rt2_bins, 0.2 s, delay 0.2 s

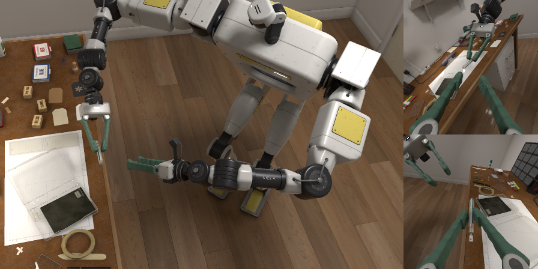R 671 -360 110, 66 62 -42, 75 -60 29, 11. L 673 -201 148, 10 -92 -38, -82 14 -56, 42. Camera 1369 333 1386, -58 -26 -77, -50 86 9

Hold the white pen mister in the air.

0 127 129 132 123 126 155 254 129 112 129 129 115 119 168
